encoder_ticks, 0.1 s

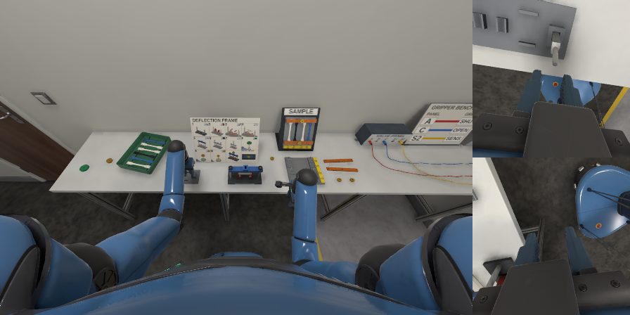R joints 10 -4 114 0 -110 83, 400 -270 132, 0 0 -100, -100 4 0, 40. L joints 6 21 81 1 -101 -7, 558 267 120, 0 -1 -100, -2 -100 1, 30. Torso joints 830. Base. Head 0 54. Camera 104 0 897, 59 0 -81, 0 -100 0
2158,2006,3346,2047,793,2988,40,2121,2281,2968,2055,895,1967,30,830,0,0,2048,2049,2662

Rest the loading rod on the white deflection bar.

2157,2007,3344,2047,793,2988,40,2120,2312,2904,2055,928,1990,30,830,0,0,2048,2049,2662
